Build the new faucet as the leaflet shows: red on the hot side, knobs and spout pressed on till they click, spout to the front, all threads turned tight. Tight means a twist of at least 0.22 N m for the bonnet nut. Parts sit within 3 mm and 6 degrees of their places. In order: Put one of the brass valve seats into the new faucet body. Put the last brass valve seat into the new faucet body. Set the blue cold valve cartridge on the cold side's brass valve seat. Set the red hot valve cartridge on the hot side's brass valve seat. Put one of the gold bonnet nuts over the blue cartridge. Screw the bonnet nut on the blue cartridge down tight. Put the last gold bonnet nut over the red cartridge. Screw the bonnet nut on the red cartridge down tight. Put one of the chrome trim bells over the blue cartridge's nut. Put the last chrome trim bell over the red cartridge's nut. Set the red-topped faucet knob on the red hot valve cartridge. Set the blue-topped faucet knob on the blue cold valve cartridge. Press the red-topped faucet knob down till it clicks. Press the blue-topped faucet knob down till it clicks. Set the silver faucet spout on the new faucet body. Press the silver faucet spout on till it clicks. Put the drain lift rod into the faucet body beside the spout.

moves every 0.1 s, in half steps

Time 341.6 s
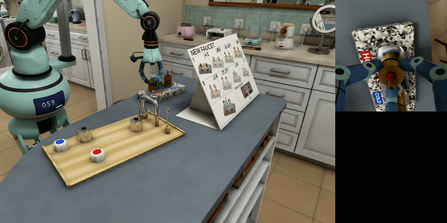C526 R489592514500600501494499600030t500477646i520511646m480513646e418480516

R500498500497610501500
R500498500500608500500
R501498498500608500500
R501498498500610500500
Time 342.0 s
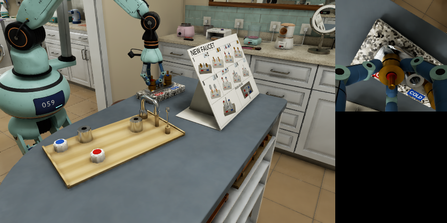C526 R489593514500600500570500572030t500477646i520511646m481513646e418480516

R500498500498610499500
R500498500498610499500
R501498498500612500500m508492496
R501498498500612500500
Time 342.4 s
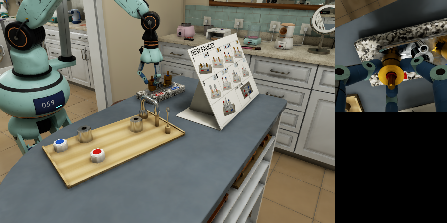C526 R489593514500600500600500496030t500477646i520511646m481512646e418480516

R501498498500610500500
R500498500500610500500
R500498500498608499500
R500498500498610499500
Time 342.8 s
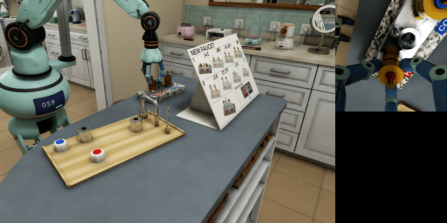C526 R489593514500600500565500424030t500477646i520510646m480511646e418480516

R500498500500610500500
R500498500500610500500
R500498500500610500500
R500498500500612500500
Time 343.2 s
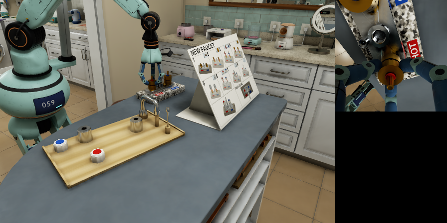C526 R489593514500600501486501401030t500477646i520511646m480511646e418480516

R500498500498610499500
R500498500498608499500
R500498500500608500500
R500498500500612500500
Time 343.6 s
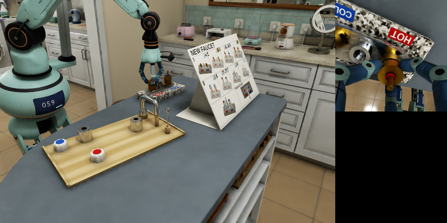C526 R489593514500600501417500444030t500477646i519511646m480511646e418480516

R500498500500602500500
R500498500500562500500
R500496500500522500500
hold
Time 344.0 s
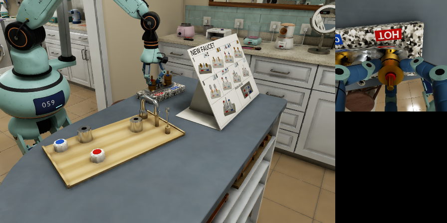C526 R489593514500600501402500479030t500477646i519511646m480511646e418480516

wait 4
R500494500
hold
hold
hold
R502498501t500504499i496498498m505496498
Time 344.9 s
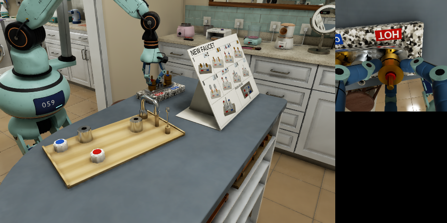C526 R489592514500600501402500479030t500477646i519511646m479511647e418480516

R502498501500494500500t500499500i500499500m501500500
R500498500500454500500t500497500i502501500m498501500
R500498500500412500500t500495500i503502500m497502500
R499500502500394500500t500493500i506503500m494504499
